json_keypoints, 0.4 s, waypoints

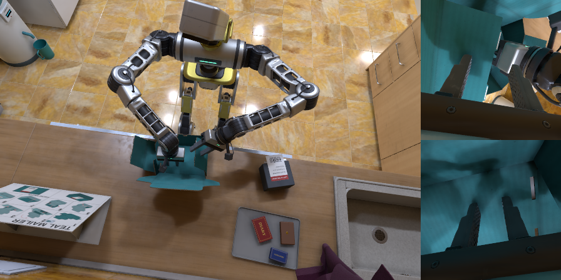R 528 -92 16, 11 1 -99, 9 -100 0, 30. L 495 16 140, 30 -66 -69, 7 -71 70, 50. Base. Camera 836 63 1120, -37 0 -93, -14 99 5
{"right": {"points": [515.1, -93.2, 135.1, 526.3, -67.0, 15.8, 530.7, -117.0, 15.8]}, "left": {"points": [459.4, 95.4, 222.7, 497.8, -8.4, 164.5, 493.1, 41.3, 115.1]}, "base": [0.0, 0.0, 0.000]}

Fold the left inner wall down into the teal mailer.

{"right": {"points": [515.2, -92.5, 130.9, 525.9, -66.2, 11.6, 530.3, -116.3, 11.6]}, "left": {"points": [455.7, 140.9, 245.4, 493.5, 47.0, 172.0, 488.2, 103.5, 130.6]}}
